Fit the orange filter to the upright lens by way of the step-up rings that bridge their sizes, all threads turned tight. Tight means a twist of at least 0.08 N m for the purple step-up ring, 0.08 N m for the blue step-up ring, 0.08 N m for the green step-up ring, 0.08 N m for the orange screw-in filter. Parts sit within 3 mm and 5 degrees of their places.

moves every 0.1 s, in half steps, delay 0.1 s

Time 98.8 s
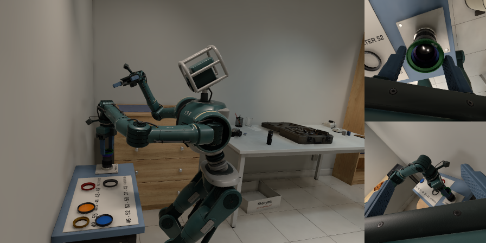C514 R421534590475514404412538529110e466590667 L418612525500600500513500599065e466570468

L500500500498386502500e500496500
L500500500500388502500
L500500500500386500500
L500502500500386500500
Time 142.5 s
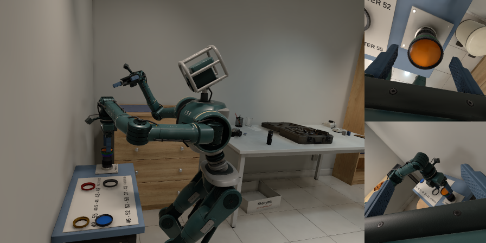C514 R421534590475514404412538529110e466590667 L418607525498600500459499591084e466568468

L494436501506534549500
L496436501503540559500e534478442
L500436500500540563500e540480437
L506442499496538562500e540492443
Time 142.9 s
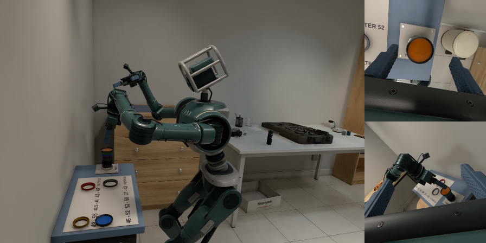C514 R421534590475514404412538528110e466590667 L417594525467594507483487598084e471563459

L508450497492536563500e541500445
L508464497488532559500
L508474499487526555500
L506488501491518539500
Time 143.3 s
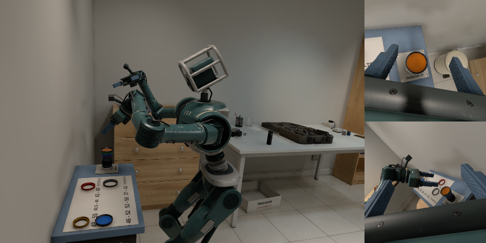C514 R421534590475514404412538529110e466590667 L419584524435574514511491599084e479563447

L504494501
L500500500499502504500
hold
hold
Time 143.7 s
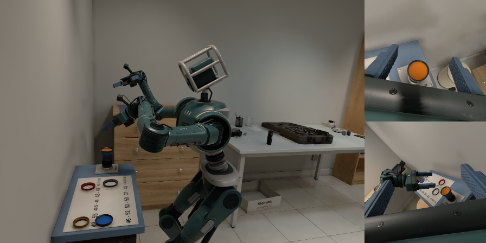C514 R421534590475514404412538529110e466590667 L420581524421559518523500597084e483564444

hold
hold
hold
hold
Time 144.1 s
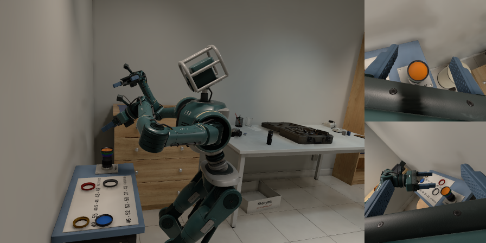C514 R421534590475514404412538529110e466590667 L420581524421559518523500597084e482564444

hold
hold
hold
hold
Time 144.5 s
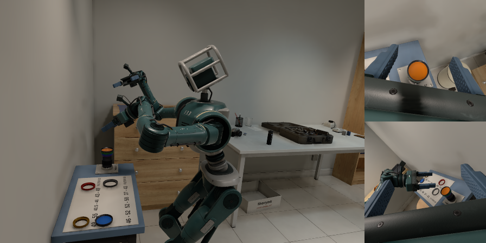C514 R421534590475514404412538529110e466590667 L420581524421559518523500597084e482564444

done
